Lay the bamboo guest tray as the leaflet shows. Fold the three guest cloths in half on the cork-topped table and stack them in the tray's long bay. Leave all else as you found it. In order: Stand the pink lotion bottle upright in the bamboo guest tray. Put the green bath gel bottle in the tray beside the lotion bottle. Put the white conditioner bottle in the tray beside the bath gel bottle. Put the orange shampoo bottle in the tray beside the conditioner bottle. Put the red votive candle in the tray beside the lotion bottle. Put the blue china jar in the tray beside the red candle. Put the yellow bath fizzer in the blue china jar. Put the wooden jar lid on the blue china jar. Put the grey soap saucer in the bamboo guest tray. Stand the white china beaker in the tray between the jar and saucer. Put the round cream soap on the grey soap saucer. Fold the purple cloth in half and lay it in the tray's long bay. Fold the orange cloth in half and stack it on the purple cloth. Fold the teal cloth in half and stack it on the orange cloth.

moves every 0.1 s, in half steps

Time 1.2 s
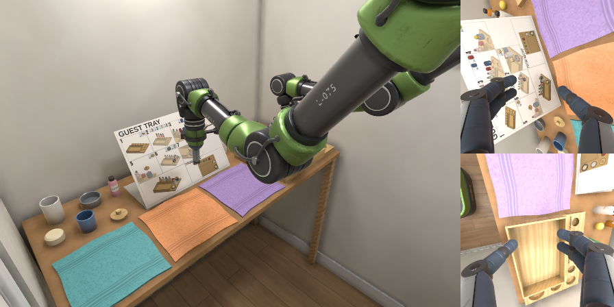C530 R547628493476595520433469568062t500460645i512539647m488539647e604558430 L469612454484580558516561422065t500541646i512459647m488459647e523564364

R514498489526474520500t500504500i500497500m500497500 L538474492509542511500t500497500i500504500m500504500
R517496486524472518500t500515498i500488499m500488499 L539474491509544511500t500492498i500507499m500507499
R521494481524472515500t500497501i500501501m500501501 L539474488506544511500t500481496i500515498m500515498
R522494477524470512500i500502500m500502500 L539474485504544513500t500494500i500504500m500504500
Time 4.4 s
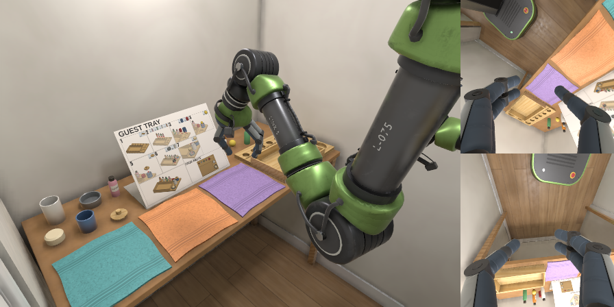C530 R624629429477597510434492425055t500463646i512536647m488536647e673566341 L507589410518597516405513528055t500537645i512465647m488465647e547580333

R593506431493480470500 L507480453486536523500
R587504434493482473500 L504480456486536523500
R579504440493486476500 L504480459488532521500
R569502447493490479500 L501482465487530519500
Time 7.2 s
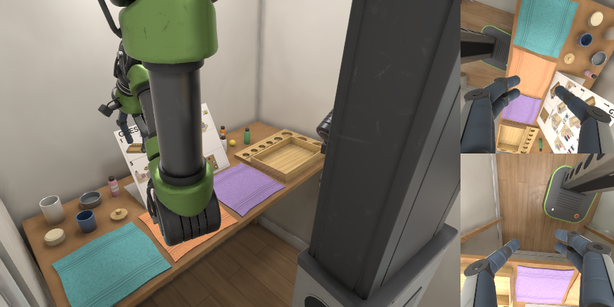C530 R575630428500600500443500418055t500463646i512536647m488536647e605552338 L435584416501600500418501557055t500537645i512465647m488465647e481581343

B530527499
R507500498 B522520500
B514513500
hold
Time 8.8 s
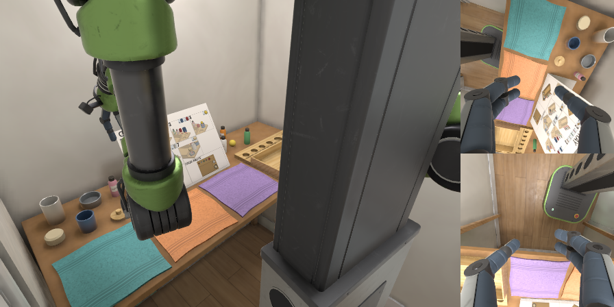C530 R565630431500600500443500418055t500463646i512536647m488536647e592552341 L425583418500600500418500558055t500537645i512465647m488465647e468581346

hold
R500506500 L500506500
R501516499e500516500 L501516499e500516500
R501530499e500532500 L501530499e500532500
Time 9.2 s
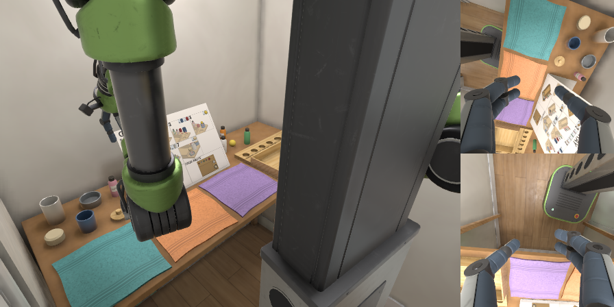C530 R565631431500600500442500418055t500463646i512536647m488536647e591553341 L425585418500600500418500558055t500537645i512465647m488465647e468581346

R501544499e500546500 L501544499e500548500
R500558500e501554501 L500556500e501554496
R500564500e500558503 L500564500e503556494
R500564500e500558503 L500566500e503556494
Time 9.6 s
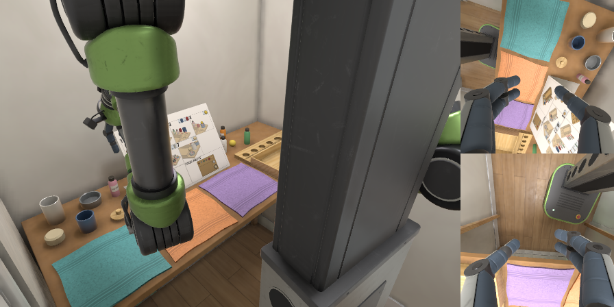C530 R565639431500600500443500418055t500463646i512536647m488536647e591561341 L425593418500600500418500558055t500537645i512465647m488465647e468589346

R500560500e499556501 L500560500e501556496
R500554500e500554500 L501554499e500554500
R500552500e500554500 L501552499e500554500
R501554499e500554500 L501554499e500554500
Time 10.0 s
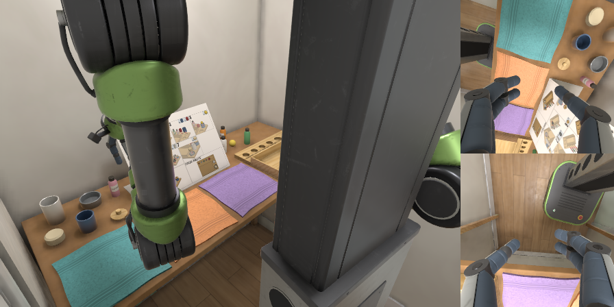C530 R565650431500600500443500418055t500463646i512536647m488536647e591570342 L425604418500600500418500558055t500537645i512465647m488465647e468598345

R501554499e500554500 L500554497e500554500
R501554499e500554500 L499554499e500554500
R500554500e500554500 L499552499e500554500
R500552500e500554500 L500552500e499554501
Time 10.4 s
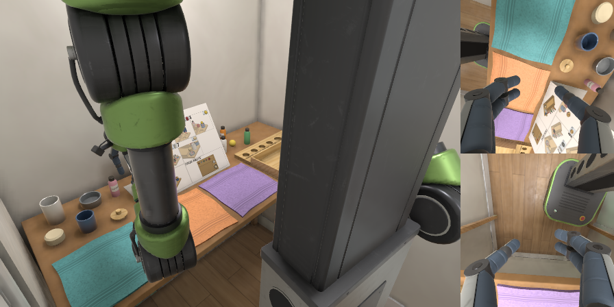C530 R565659431500600500443500418055t500463646i512536647m488536647e591579342 L425613418500600500418500558055t500537645i512465647m488465647e468607345

R500552500e500554500 L501552499e499554501
R500550500e501554499 L501552499e499554501
R501552499e501554499 L501552499e499554501
R501548499e501554499 L500548500e499554504
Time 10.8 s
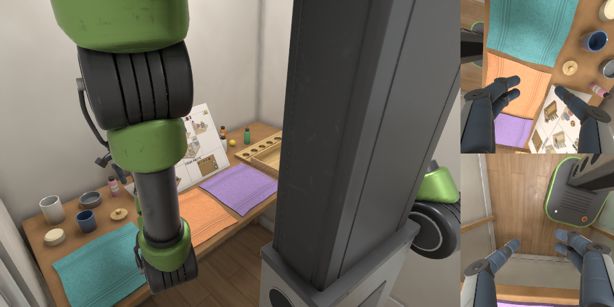C530 R565668431500600500442500418055t500463646i512536647m488536647e591588341 L425621418500600500418500558055t500537645i512465647m488465647e468616345

R501540499e501550499 L500538500e496552510
R500526500e501534499 L500524500e496536507
hold
hold
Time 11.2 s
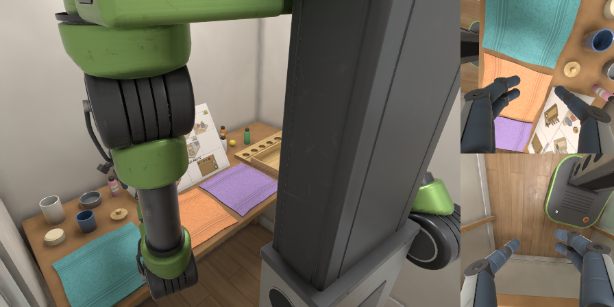C530 R565672431500600500442500418055t500463646i512536647m488536647e592594341 L425625418500600500418500558055t500537645i512465647m488465647e468622346

hold
L500502500
L492500509
L481500520501502499500
L467500535501504499500
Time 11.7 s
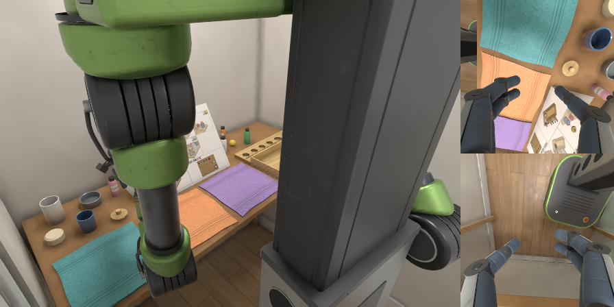C530 R565672431500600500442500418055t500463646i512536647m488536647e591594341 L424625420501600500419500558055t500537645i512465647m488465647e467622348

L454502545501504499500
L440502559503506500500
L429502571504508499500
L419500581504508499500
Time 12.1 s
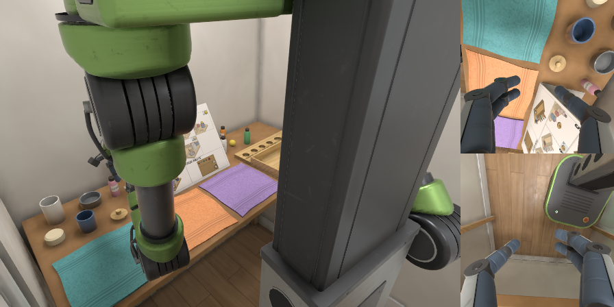C530 R565672431500600500442500418055t500463646i512536647m488536647e591594341 L414626430502600501421501561055t500537645i512465647m488465647e462621356

L412500588504508499500
L410502594504508499500
L413506596504508499500
L420514600504508499500
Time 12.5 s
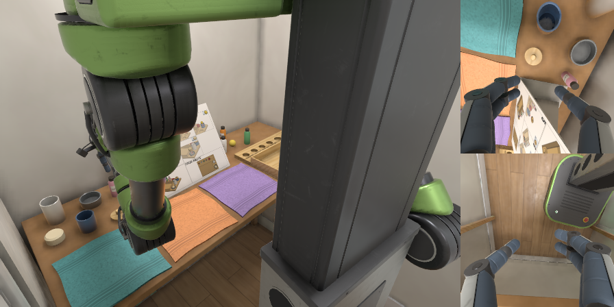C530 R565672431500600500443500418055t500463646i512536647m488536647e591594341 L399627446503600503424501565055t500537645i512465647m488465647e452616369

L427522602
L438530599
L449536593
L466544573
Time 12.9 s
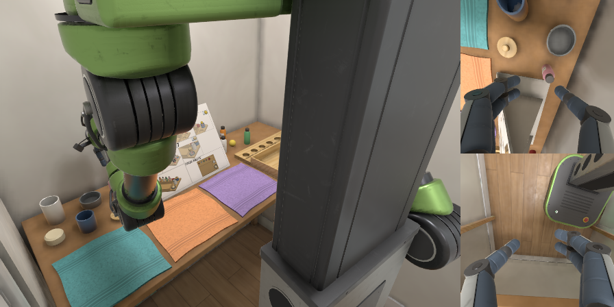C530 R565672431500600500443500418055t500463646i512536647m488536647e591594341 L389632462504600503425501566055t500537645i512465647m488465647e444609380

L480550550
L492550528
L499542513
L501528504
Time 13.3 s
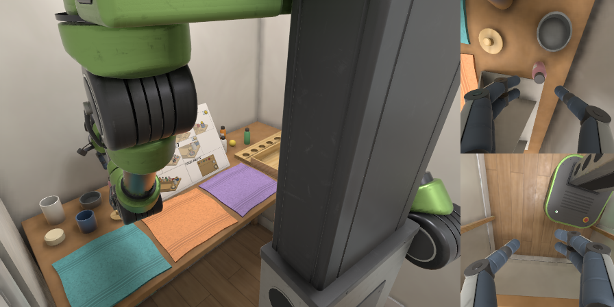C530 R565672431500600500443500418055t500463646i512536647m488536647e591594341 L387639467504600503425501566055t500537645i512465647m488465647e443607383

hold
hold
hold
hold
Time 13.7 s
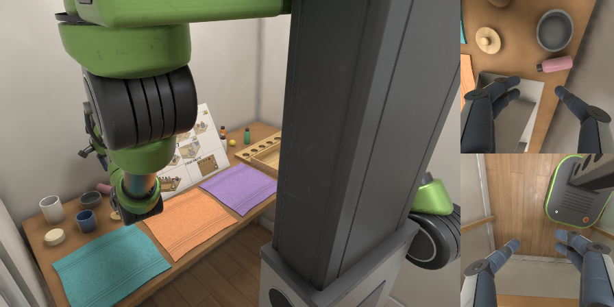C530 R565672431500600500442500418055t500463646i512536647m488536647e591594341 L387641467503600504425500566055t500537645i512465647m488465647e443607383

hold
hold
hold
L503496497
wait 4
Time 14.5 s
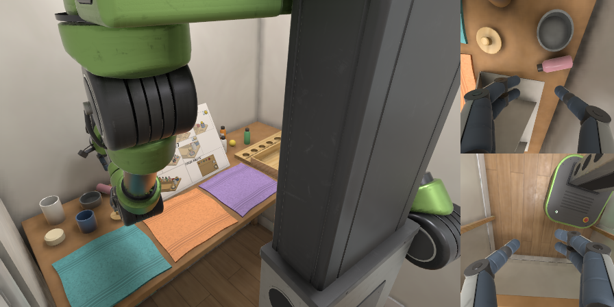C530 R565672431500600500443500418055t500463646i512536647m488536647e591594341 L387640467503600504425500566055t500537645i512465647m488465647e443607383

L494494492t500495500i500505500m500505500
L487486482500502500500
L478478471t500495500
L472472462500500500500t500496499i500503499m500503499
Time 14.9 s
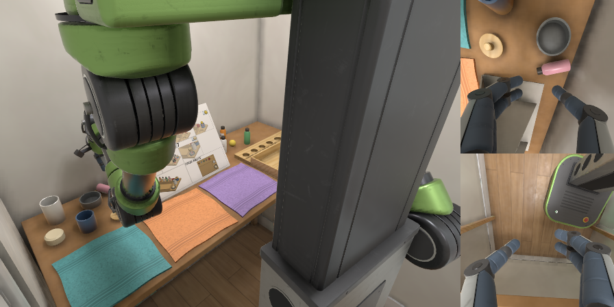C530 R565672431500600500443500418055t500463646i512536647m488536647e591594341 L385638464503600504425500566046t500532645i512469647m488469647e443607382

L469468454503494500500t500490498i500508498m500508498
L472464448506486497500t500499500i500501500m500501500
L478464448510474496500t500502501
L485464455514464494500i500497501m500497501
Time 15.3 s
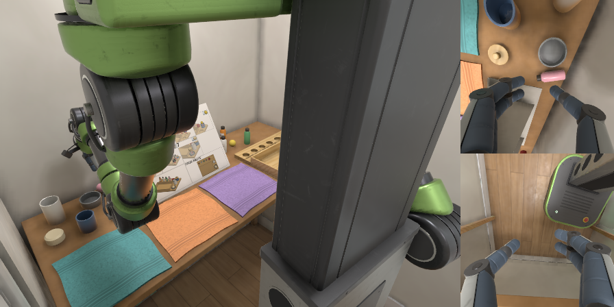C530 R565672431500600500443500418055t500463646i512536647m488536647e591594341 L380633456504600508419499559041t500530645i512472646m488472646e441609378

L491468463518458493500
L497470472521456490500
L498474479521456490500
L498474484522458488500
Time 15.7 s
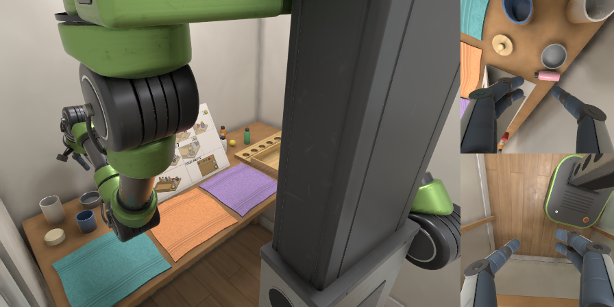C530 R565672431500600500442500418055t500463646i512536647m488536647e591594341 L380628452506598521407498538043t500531646i512471647m488471647e442611374

L497476489524458490500
L496476490524458490500
L497478494525458488500
L497478494525458488500
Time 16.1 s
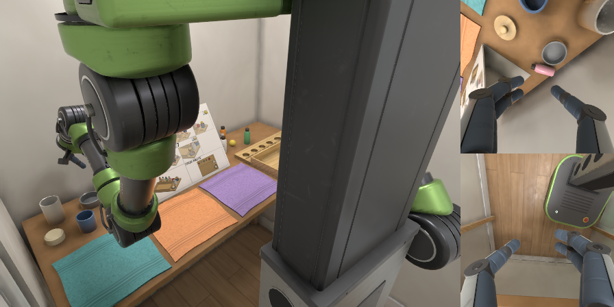C530 R565672431500600500443500418055t500463646i512536647m488536647e591594341 L379625451506593535401501514043t500531646i512471647m488471647e443612372

L499478496527460487500
L499478499527460487500
L499478501527460487500
L500480503528460485500
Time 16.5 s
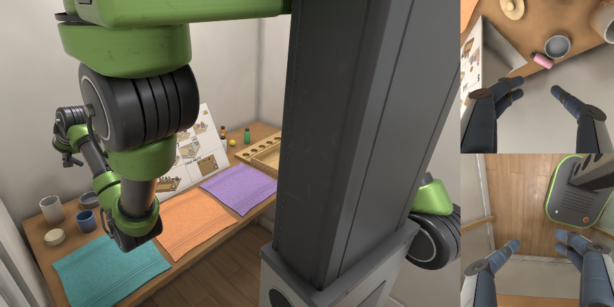C530 R565672431500600500443500418055t500463646i512536647m488536647e591594341 L378621452503586550401508492043t500531646i512471647m488471647e444614369

L501482504528462483500
L501482504529464481500
L500480506529464481500
L500480506529464481500
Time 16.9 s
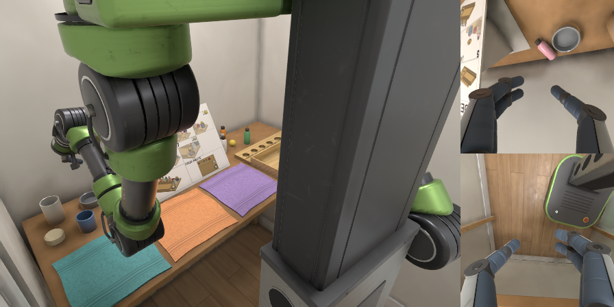C530 R565672431500600500443500418055t500463646i512536647m488536647e591594341 L378618453499577564406521474043t500531646i512471647m488471647e445615367

L499480504529464481500
L499480504529464481500
L497480503529464481500
L496480501528464480500
